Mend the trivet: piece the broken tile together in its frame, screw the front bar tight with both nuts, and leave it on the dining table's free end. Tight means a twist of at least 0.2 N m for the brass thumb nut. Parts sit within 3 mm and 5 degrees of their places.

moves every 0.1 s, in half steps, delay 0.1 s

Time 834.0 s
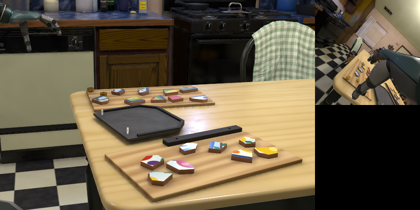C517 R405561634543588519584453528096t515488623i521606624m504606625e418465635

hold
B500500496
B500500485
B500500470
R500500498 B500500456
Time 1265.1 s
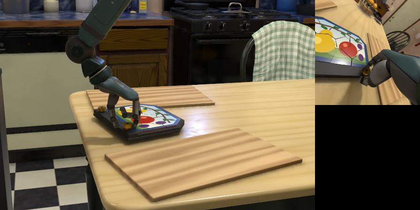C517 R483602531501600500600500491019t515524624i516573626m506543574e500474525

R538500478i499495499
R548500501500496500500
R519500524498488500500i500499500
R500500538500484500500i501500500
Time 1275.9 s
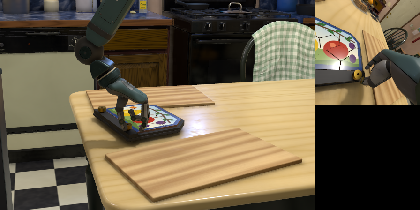C517 R490602528500600500599500488018t514524624i515570626m506543574e500470523

R483500528500490500500
R486500538500486500500t503500500
R505500542500486500500
R500500532500488500500t507503500
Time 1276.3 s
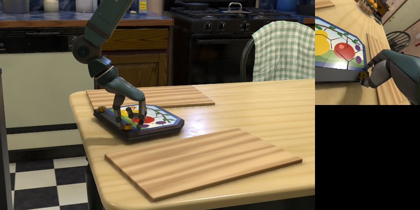C517 R488602534500600500600500497022t512520625i515570626m506543574e501471530

R468500518t506506500
R458500499500502500500t503505500
R486500479500510500500t499501500
R502500468500514500500i500499500
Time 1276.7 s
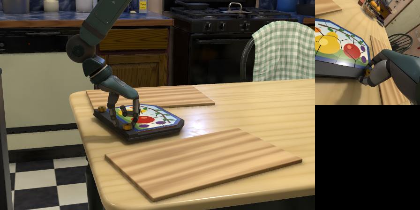C517 R484602535500600500600500497017t517525625i515572626m506543574e500473530

R490500461500516500500t498499500
R498500468500512500500i500497499
R534500482i500496499
R544500501500498500500i500498500
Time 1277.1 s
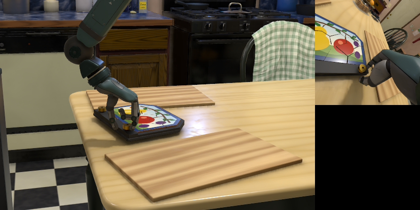C517 R486602529500600500599500489017t516525625i515569625m506543574e500472524

R516500520500492500500i499500500
R498500532500486500500i500501500
R508500537500484500500
R500500532500488500500t504504499
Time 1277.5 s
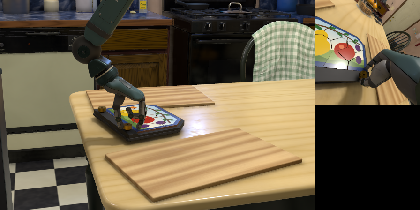C517 R488602534500600500600500497022t512519625i515569625m506543574e501471530

R468500518t505506499
R458500499500502500500t503506499
R483500478500508500500t500501500
R500500466500514500500
